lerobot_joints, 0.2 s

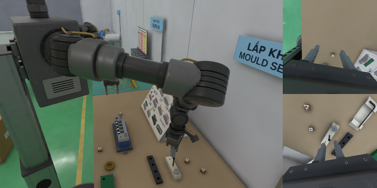R joints 82 53 -123 106 -53 -15 26, 413 -392 120, 0 0 -100, -92 -40 0, 26. L joints 86 36 -124 109 -56 -14 48, 440 275 143, 0 0 -100, 93 -37 0, 68. Torso joints 913. Base. Camera -53 -774 728, 52 72 -46, 81 -59 0
{"right_j1.pos": 82.0, "right_j2.pos": 53.5, "right_j3.pos": -123.1, "right_j4.pos": 106.2, "right_j5.pos": -52.6, "right_j6.pos": -15.0, "right_j7.pos": 25.7, "right_grip.pos": 24, "left_j1.pos": 86.2, "left_j2.pos": 36.1, "left_j3.pos": -123.7, "left_j4.pos": 108.6, "left_j5.pos": -56.3, "left_j6.pos": -13.8, "left_j7.pos": 47.5, "left_grip.pos": 62, "t1.pos": 912.7, "forward.pos": 0.0, "left.pos": 0.0, "turn_left.pos": 0.0}

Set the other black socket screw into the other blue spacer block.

{"right_j1.pos": 81.0, "right_j2.pos": 52.9, "right_j3.pos": -123.0, "right_j4.pos": 104.9, "right_j5.pos": -51.8, "right_j6.pos": -15.0, "right_j7.pos": 25.2, "right_grip.pos": 24, "left_j1.pos": 86.2, "left_j2.pos": 36.1, "left_j3.pos": -123.7, "left_j4.pos": 108.5, "left_j5.pos": -56.2, "left_j6.pos": -13.8, "left_j7.pos": 47.5, "left_grip.pos": 62, "t1.pos": 912.7, "forward.pos": 0.0, "left.pos": 0.0, "turn_left.pos": 0.0}
